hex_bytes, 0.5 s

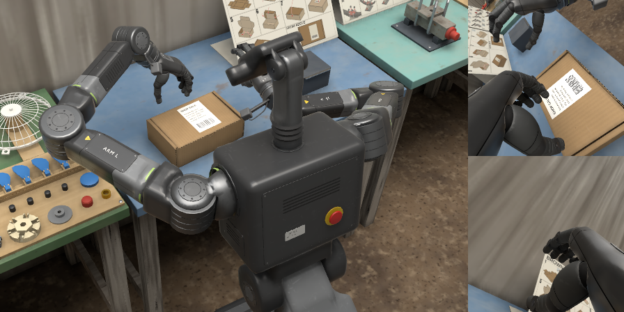R 48 1024 1429, -44 43 79, -21 -90 37, 69, tips 15 4 124, 21 89 126, 4 88 126, -13 88 122, -27 89 109. L -131 1041 1308, -3 100 -1, -86 -3 -51, 65, tips 15 -7 124, 21 -87 125, 4 -87 125, -12 -86 122, -28 -90 109. Base. Camera 1211, 2 69 72, 100 -3 0

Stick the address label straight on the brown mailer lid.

7DF8458198008008004488008008008008008008008008008008008008028337F3A61BE26FF800800800437800800800800800800800800800800800800800800800800800800
